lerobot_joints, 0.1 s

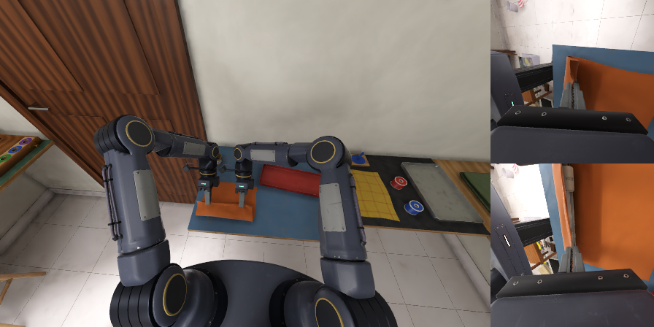R joints -9 73 29 72 -27 80 -39, 403 52 58, -54 1 -84, 84 -2 -54, 2. L joints 7 52 9 90 -25 74 -70, 404 195 59, -53 1 -85, 85 -2 -53, 2. Torso joints 516. Base. Camera 51 7 746, 64 5 -77, 8 -100 0
{"right_j1.pos": -9.4, "right_j2.pos": 73.1, "right_j3.pos": 28.8, "right_j4.pos": 72.1, "right_j5.pos": -27.2, "right_j6.pos": 80.1, "right_j7.pos": -39.4, "right_grip.pos": 2, "left_j1.pos": 6.5, "left_j2.pos": 52.3, "left_j3.pos": 8.8, "left_j4.pos": 90.1, "left_j5.pos": -25.0, "left_j6.pos": 74.0, "left_j7.pos": -69.7, "left_grip.pos": 2, "t1.pos": 516.0, "forward.pos": 0.0, "left.pos": 0.0, "turn_left.pos": 0.0}

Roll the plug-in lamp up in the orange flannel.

{"right_j1.pos": -9.3, "right_j2.pos": 80.0, "right_j3.pos": 28.6, "right_j4.pos": 59.4, "right_j5.pos": -25.1, "right_j6.pos": 89.9, "right_j7.pos": -44.2, "right_grip.pos": 0, "left_j1.pos": 6.4, "left_j2.pos": 60.1, "left_j3.pos": 8.2, "left_j4.pos": 78.4, "left_j5.pos": -23.4, "left_j6.pos": 84.1, "left_j7.pos": -72.2, "left_grip.pos": 0, "t1.pos": 516.0, "forward.pos": 0.0, "left.pos": 0.0, "turn_left.pos": 0.0}
